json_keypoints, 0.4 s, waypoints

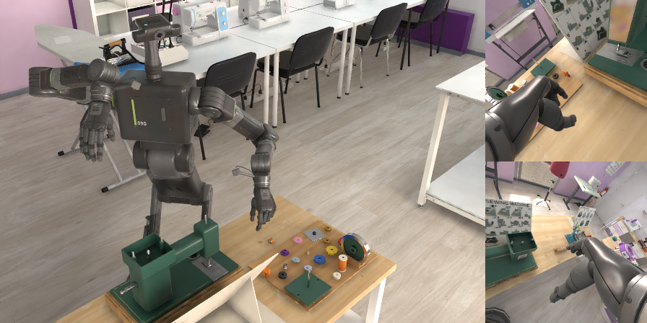R 503 9 535, 0 0 -100, 100 0 0, 96, tips 15 -12 123, 21 106 124, 4 106 125, -13 107 122, -28 104 102. L 269 430 114, 6 -22 -97, -88 -48 5, 25, tips 15 -20 124, 15 -76 126, 6 -43 74, -10 -40 66, -21 -39 59. Base. Camera 1722 621 1280, -84 -14 -52, -16 99 -1
{"right": {"points": [502.9, 8.8, 655.0, 444.7, 9.2, 535.2, 560.7, 9.1, 534.9], "thumb": [15.0, -12.1, 123.1], "index": [21.1, 105.6, 124.2], "middle": [4.0, 106.3, 125.3], "ring": [-12.5, 106.7, 121.6], "little": [-28.1, 104.4, 102.2]}, "left": {"points": [261.1, 457.2, 230.9, 249.0, 419.6, 115.3, 288.4, 441.2, 113.0], "thumb": [15.0, -19.6, 124.4], "index": [15.0, -75.9, 125.8], "middle": [5.8, -43.2, 74.2], "ring": [-9.9, -40.1, 66.1], "little": [-21.3, -39.1, 59.4]}, "base": [0.0, 0.0, 0.000]}

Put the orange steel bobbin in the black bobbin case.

{"right": {"points": [502.9, 8.9, 655.1, 444.6, 9.3, 535.3, 560.6, 9.2, 534.9], "thumb": [14.9, -12.0, 123.1]}, "left": {"points": [217.2, 507.0, 190.1, 234.2, 454.5, 81.5, 265.3, 481.4, 81.2], "thumb": [15.0, -22.5, 124.3], "index": [15.1, -69.4, 125.8], "middle": [5.9, -44.1, 74.1], "ring": [-9.9, -41.1, 66.1], "little": [-20.3, -39.1, 59.4]}, "base": [-0.2, 0.0, 0.000]}
